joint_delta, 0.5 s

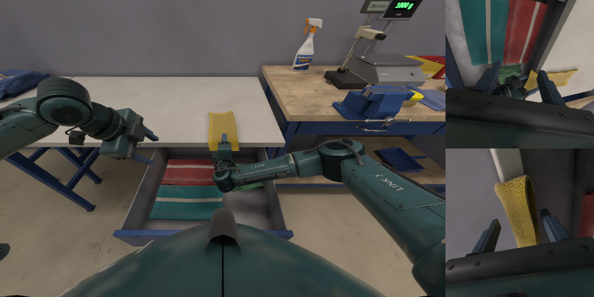R joints 69 12 -111 92 -12 -83 24, 564 -6 815, 98 0 -22, -22 2 -98, 70. L joints 62 65 -52 131 78 -84 -32, 409 208 945, 35 -24 -90, 93 -1 37, 64. Torso joints 327. Base. Head 0 46. Camera 110 0 1256, 70 0 -72, 0 -100 0

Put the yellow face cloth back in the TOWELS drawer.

R506508505533504479488468 B500500500 E500500
